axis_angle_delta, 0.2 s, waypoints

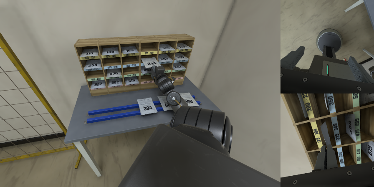R 416 -725 1044, 72 -69 5, 4 -3 -100, 3. L 300 119 1289, 0 0 -100, 0 -100 0, 110. Base. Head -57 39. Camera 97 -72 1401, 43 -65 -63, -83 -55 0

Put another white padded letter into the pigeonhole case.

right position: 3.4 -3.3 -0.2; rotation: 0.68 0.74 0.00 2.1; gripper: 0.0
left position: 0.0 0.0 0.0
base: 0.0 0.0 0.0
